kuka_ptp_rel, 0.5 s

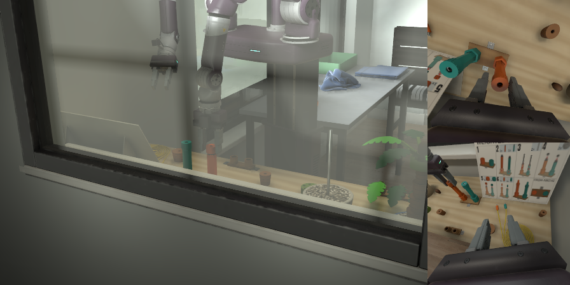R joints 48 0 84 96 98 48 1, 330 -240 270, 61 42 -67, 56 -83 -1, 38. L joints -6 52 31 83 0 13 26, 451 149 156, 2 0 -100, -35 94 -1, 44. Torso joints 977. Base. Camera 1567 1337 766, -65 -68 -34, -72 70 -3

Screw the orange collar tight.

L: PTP_REL {A1 0.13, A2 0.09, A3 0.02, A4 -0.22, A5 1.04, A6 0.30, A7 57.81}
